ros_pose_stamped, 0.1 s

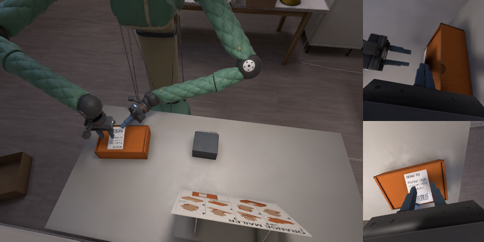R 761 -47 153, 2 0 -100, 11 -99 0, 36. L 675 -9 106, 82 -55 -13, -11 7 -99, 0. Base. Camera 1189 376 959, -56 -10 -82, -13 99 -3
right_pose: {position: {x: 0.7612, y: -0.0468, z: 0.1527}, orientation: {x: 0.999, y: 0.054, z: 0.010, w: 0.000}}
right_gripper: {position: 0.0360}
left_pose: {position: {x: 0.6746, y: -0.0091, z: 0.1061}, orientation: {x: -0.354, y: 0.664, z: -0.581, w: 0.309}}
left_gripper: {position: 0.0002}
base: {forward: 0.0000, left: 0.0000, turn_left: 0.000}

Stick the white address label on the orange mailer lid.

right_pose: {position: {x: 0.7691, y: -0.0231, z: 0.1311}, orientation: {x: 0.999, y: 0.054, z: 0.001, w: 0.000}}
left_pose: {position: {x: 0.6743, y: -0.0078, z: 0.0969}, orientation: {x: -0.354, y: 0.665, z: -0.580, w: 0.309}}
left_gripper: {position: 0.0000}
base: {forward: -0.0001, left: 0.0000, turn_left: 0.000}
